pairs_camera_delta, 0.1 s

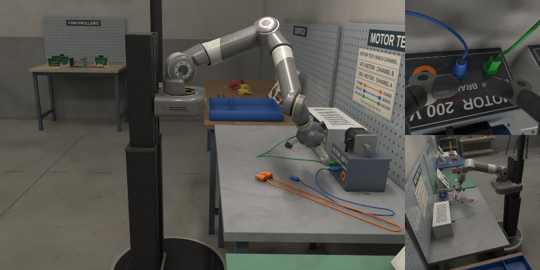R 473 87 1503, 52 69 50, -12 -52 84, 29, tips 0 -27 158, 30 125 157, 0 25 160, -30 125 157. Base. Camera 625, 1 -95 -30

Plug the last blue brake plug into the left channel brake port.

position x=-10 y=+2 z=-3 rotation rx=-0.7 ry=-13.1 rz=-4.1 grip=+1 thumb thumb_x=+0 thumb_y=+0 thumb_z=+0 index index_x=+0 index_y=+0 index_z=+0 middle middle_x=+0 middle_y=+0 middle_z=+0 ring ring_x=+0 ring_y=+0 ring_z=+0 | base forward=+0 left=+0 turn_left=+0.0
